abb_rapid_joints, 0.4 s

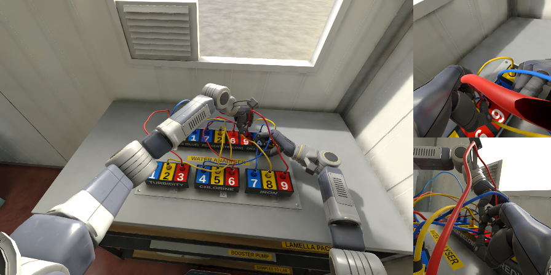R joints 38 34 -36 58 111 -72 -66, 569 -127 864, 9 84 -53, 60 38 71, 0, tips 19 37 107, 23 52 109, 7 45 63, -10 43 56, -22 42 51. L joints -3 66 -50 46 58 -58 13, 640 -105 877, -17 -30 -94, -88 47 0, 10, tips 17 -29 106, 18 -65 108, 6 -44 74, -10 -41 65, -22 -39 59. Torso joints 526. Base. Camera 113 6 1387, 68 6 -73, 9 -100 0
T_ROB_R: MoveAbsJ [38.0,33.8,-36.2,57.8,110.6,-72.4,-65.9], vmax, fine, tool0;
T_ROB_R: g_MoveTo 0.0;
T_ROB_R: Set_thumb [19.0,36.9,106.7];
T_ROB_R: Set_index [22.8,51.9,108.6];
T_ROB_R: Set_middle [6.5,45.1,62.6];
T_ROB_R: Set_ring [-10.1,43.4,55.8];
T_ROB_R: Set_little [-21.8,41.6,51.1];
T_ROB_L: MoveAbsJ [-2.9,66.1,-50.3,45.8,57.6,-58.2,12.7], vmax, fine, tool0;
T_ROB_L: g_MoveTo 10.1;
T_ROB_L: Set_thumb [17.0,-29.2,106.3];
T_ROB_L: Set_index [17.8,-64.6,107.5];
T_ROB_L: Set_middle [6.4,-44.1,73.9];
T_ROB_L: Set_ring [-9.7,-40.6,65.2];
T_ROB_L: Set_little [-21.7,-38.7,59.4];
Set_torso [526.1];
Set_base [0.0,0.0,0.0];

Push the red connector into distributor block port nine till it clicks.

T_ROB_R: MoveAbsJ [37.9,33.9,-36.1,57.6,110.6,-72.4,-65.9], vmax, fine, tool0;
T_ROB_R: Set_thumb [18.5,44.7,102.7];
T_ROB_R: Set_index [20.9,44.6,103.5];
T_ROB_R: Set_middle [6.5,44.4,63.2];
T_ROB_R: Set_ring [-10.2,43.7,55.5];
T_ROB_R: Set_little [-21.3,41.1,51.3];
T_ROB_L: MoveAbsJ [-2.9,66.2,-50.3,45.8,57.6,-58.2,12.7], vmax, fine, tool0;
T_ROB_L: g_MoveTo 2.2;
T_ROB_L: Set_thumb [17.0,-33.9,106.4];
T_ROB_L: Set_index [17.9,-60.0,107.5];
T_ROB_L: Set_middle [6.5,-44.2,74.1];
T_ROB_L: Set_ring [-9.7,-40.7,65.4];
T_ROB_L: Set_little [-21.0,-38.9,58.7];
